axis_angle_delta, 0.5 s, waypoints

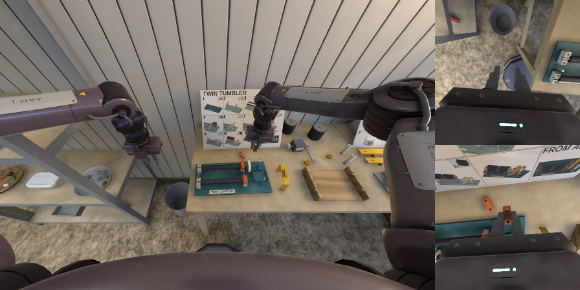R 576 -181 82, 1 0 -100, 3 -100 0, 15. L 458 259 137, 0 0 -100, 4 -100 0, 30. Base. Head 0 50. Camera 134 0 626, 64 0 -77, 0 -100 0

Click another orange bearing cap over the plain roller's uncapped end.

right position: -9.6 15.2 1.6; rotation: 0.35 0.64 0.69 0.7; gripper: 0.0
left position: 0.0 0.1 0.0
base: 0.0 0.0 0.0
head: 0.1 0.0
